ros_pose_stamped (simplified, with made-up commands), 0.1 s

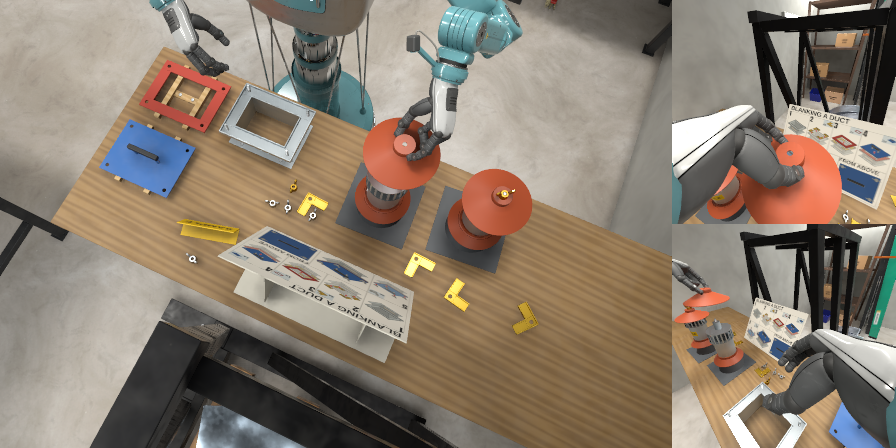R 388 -23 342, -25 59 -77, 92 38 -1, 48, tips 15 15 125, 21 79 126, 5 78 125. L 447 419 392, 46 -43 -78, -69 -73 0, 23, tips 17 -20 124, 16 -73 125, 6 -45 62. Base. Camera 877 456 1251, -26 -11 -96, -41 91 1
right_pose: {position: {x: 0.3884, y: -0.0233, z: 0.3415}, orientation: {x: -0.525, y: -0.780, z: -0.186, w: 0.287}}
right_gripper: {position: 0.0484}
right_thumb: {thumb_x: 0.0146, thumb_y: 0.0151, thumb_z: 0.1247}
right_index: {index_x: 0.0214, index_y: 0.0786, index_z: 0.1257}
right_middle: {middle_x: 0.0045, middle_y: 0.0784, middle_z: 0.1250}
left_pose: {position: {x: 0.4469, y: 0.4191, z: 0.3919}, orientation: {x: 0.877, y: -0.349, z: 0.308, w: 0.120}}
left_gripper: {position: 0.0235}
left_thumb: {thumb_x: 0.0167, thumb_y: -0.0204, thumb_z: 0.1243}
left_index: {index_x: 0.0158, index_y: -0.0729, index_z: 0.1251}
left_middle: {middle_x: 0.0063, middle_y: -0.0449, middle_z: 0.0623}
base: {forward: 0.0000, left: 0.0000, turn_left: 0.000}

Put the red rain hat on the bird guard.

right_pose: {position: {x: 0.3884, y: -0.0234, z: 0.3415}, orientation: {x: -0.525, y: -0.780, z: -0.186, w: 0.287}}
right_gripper: {position: 0.0482}
right_thumb: {thumb_x: 0.0147, thumb_y: 0.0151, thumb_z: 0.1248}
right_middle: {middle_x: 0.0046, middle_y: 0.0784, middle_z: 0.1249}
left_pose: {position: {x: 0.4469, y: 0.4190, z: 0.3922}, orientation: {x: 0.877, y: -0.349, z: 0.308, w: 0.120}}
left_gripper: {position: 0.0086}
left_thumb: {thumb_x: 0.0171, thumb_y: -0.0374, thumb_z: 0.1203}
left_index: {index_x: 0.0175, index_y: -0.0561, index_z: 0.1211}
left_middle: {middle_x: 0.0063, middle_y: -0.0450, middle_z: 0.0622}
